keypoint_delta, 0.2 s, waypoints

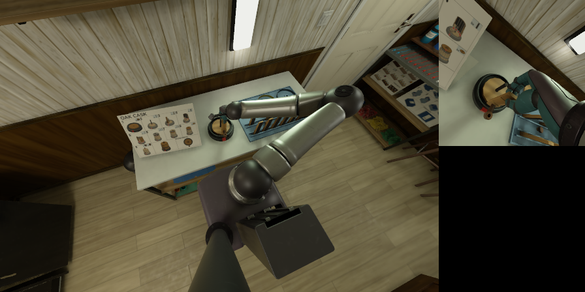R 26 708 508, 1 100 -2, -27 2 96, 7, tips 15 35 124, 24 58 125, 7 57 125, -10 43 56, -22 42 51. Base. Camera 919, 0 90 43, 100 0 0

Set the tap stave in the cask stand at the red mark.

R500509500498500507502499494t500508497i499497499m499495498r500500500l501499501 B500500500
